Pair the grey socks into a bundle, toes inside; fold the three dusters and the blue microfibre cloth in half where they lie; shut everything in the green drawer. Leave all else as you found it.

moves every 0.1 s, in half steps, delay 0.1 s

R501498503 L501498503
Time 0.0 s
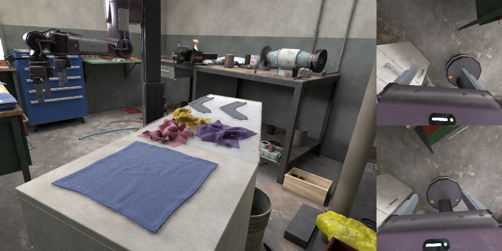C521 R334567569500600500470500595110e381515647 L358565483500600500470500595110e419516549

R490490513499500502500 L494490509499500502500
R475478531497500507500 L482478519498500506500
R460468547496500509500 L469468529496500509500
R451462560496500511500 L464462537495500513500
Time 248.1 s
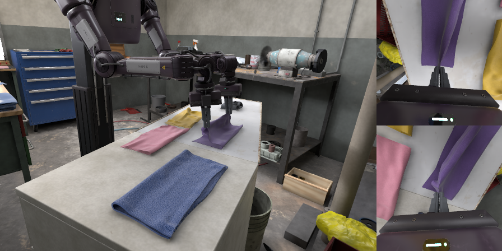C521 R518580456511599494599490504002e427528476 L547581504511599494412512547003e475528568

R479524509506500513500 L484528507506500511500
R482526508506500513500 L484528507506500511500
R484526509505500510500 L486528508505500510500
R489516506502500505500 L491516505502500507500
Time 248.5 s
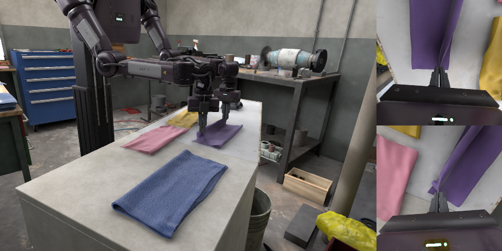C521 R514586457501600499600499504002e428527477 L544588505502600499412502547003e476527566

R494502504 L497502503501500503500
hold
L497498501
hold
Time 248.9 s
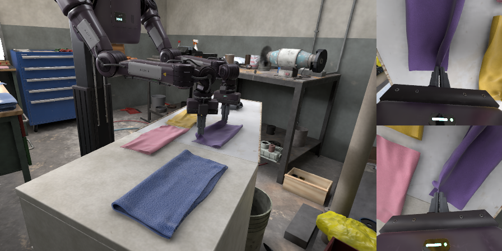C521 R514587458500600499600500504002e428527477 L544589506500600500412500547003e477526565

R509484495498500495500 L508484497496500494500
R525464486494500487500 L519462490492500486500
R533452483490500481500 L524450488490500481500
R534452483488500480500 L525450486491500479500
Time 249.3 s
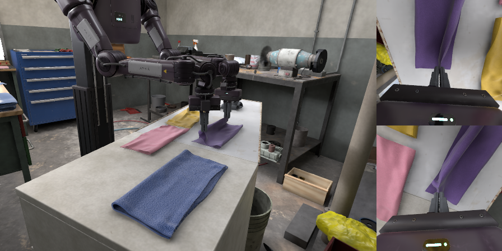C521 R517582456506600496600494504002e428527476 L547584504507600496412508547003e476527566

R535458482491500479500 L527456485490500481500
R535462482491500479500 L530462484490500481500
R538466480492500482500 L533464481492500482500
R540468479492500486500e514484480 L538466480491500484500
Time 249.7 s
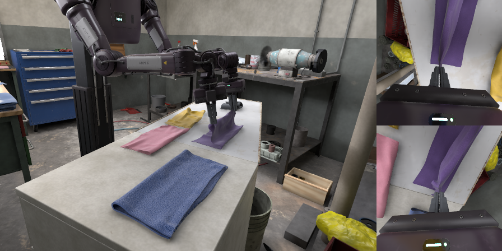C521 R526574452521597489598479505002e427527473 L554575500521597489414524546003e477527569

R541470477492500486500 L542468480492500486500
R541472477492500486500 L540472481492500486500
R533478481492500486500 L533476483492500486500e516486493
R521484489492500486500 L522484487492500486500
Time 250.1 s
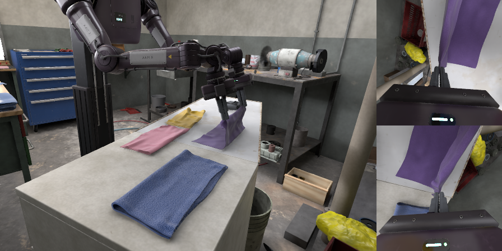C521 R535568446530594483595470506002e430523468 L563569495531594484417535544003e482524569

R510490495495500490500 L512488492
hold
R494500504501500503500 L494500504501500503500
R486506508503500508500 L486508508503500508500
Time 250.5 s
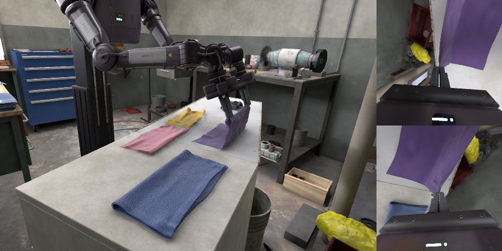C521 R537566445535592481594465507002e430522466 L565567494535592481419540543003e483524569

R477514510506500511500 L479516511505500510500
R468520515506500511500 L470520516506500511500
R463524518506500511500 L465522518506500511500
R463524518506500511500 L465522518506500511500
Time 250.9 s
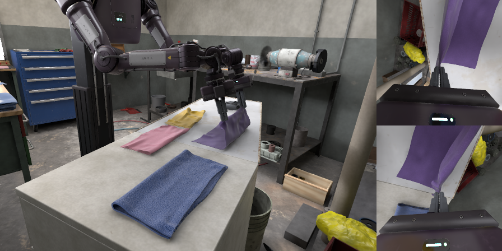C521 R531571448527595486596474506002e429524469 L560572497527595486416531545003e480525568

R466522517506500513500 L467524517506500511500
R468520515506500513500 L473522515506500511500
R471520514506500511500 L473522515506500513500
R473520515506500511500 L473522515506500513500
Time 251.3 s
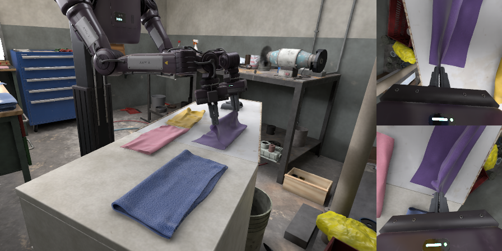C521 R525575451519598490598481505002e428526472 L554576500520598490414522546003e478526568

R471522512506500513500 L473522513506500511500
R471522512506500513500 L475522514506500511500
R474524511506500513500 L478526513506500513500
R476526512506500513500 L479528511506500513500
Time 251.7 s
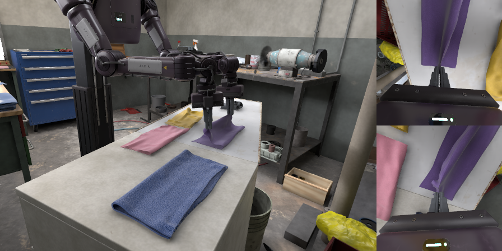C521 R520581454510599494599490504002e428527474 L549582503511599494412512547003e476527567

R479528511506500513500 L481528510508500514500
R479530509508500514500 L481528510508500514500
R484520507505500509500 L486520508505500509500
L491508505
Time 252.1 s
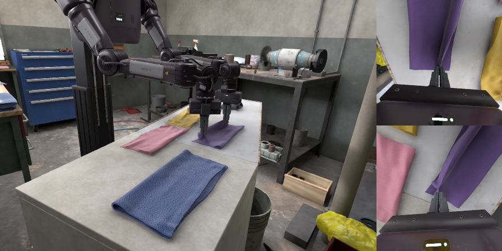C521 R516587456500600500600500504002e430526475 L545589505500600500412501547003e477526565

R495498502500500500500
hold
hold
hold
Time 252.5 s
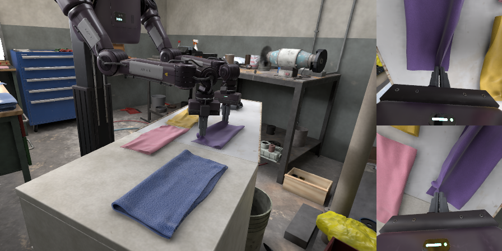C521 R515588456500600500600500504002e430526476 L545589505500600500412500547003e477526565

R488490502 L497494503
R481484505 L491488505
R480486507 L490490505
R487492506 L493494506
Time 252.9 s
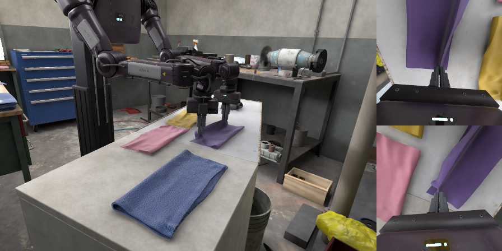C521 R513586457500600500600500504002e428528477 L544588506500600500412500547003e476526565

R500500500 L497500503
R508508497 L499506502
R514514492 L500510500
R515516495 L500510500
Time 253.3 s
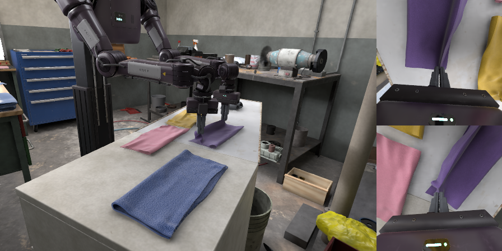C521 R514588457500600500600500504002e429527476 L544589506500600500412500547003e476526565

R514514497 L500510500
R511512500 L499510502
R509512499 L499508502
R506512500 L500508500
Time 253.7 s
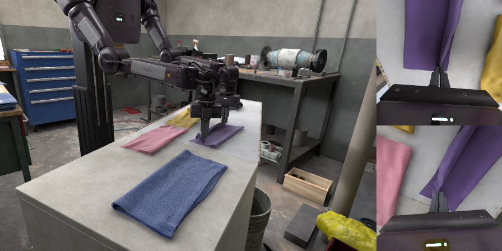C521 R517591456500600500600500504002e431524474 L544591506500600500412500547003e477526565

R502512501 L501510498
R497512501 L501510498
L500504500
R497500501
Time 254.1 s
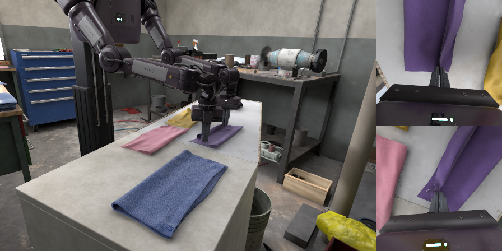C521 R518593456500600500600500504002e432523473 L545594505500600500412500547003e478525565

R497500501
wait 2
R496496500 L497496501
R493492502 L497494501
R488494502 L495496502
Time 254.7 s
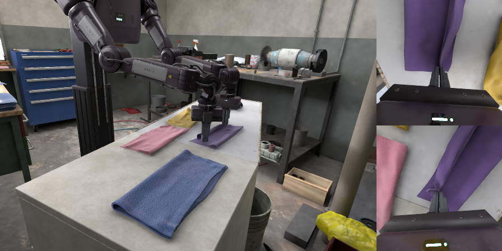C521 R518593456500600500600500504002e432523473 L545593505500600500412500547003e478525565

R486496503 L492496503
R484498502 L490498505
R483500504 L490500505
R486500503
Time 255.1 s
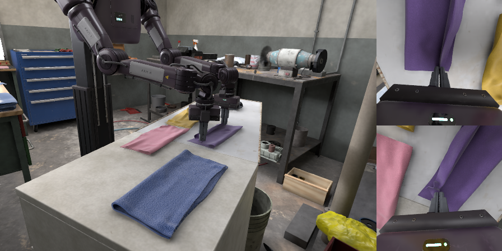C521 R515593456500600500600500504002e430525474 L544593506500600500412500547003e477526565

hold
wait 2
R499498502500500500529 L497498501500500500528
R497500501
R497500501
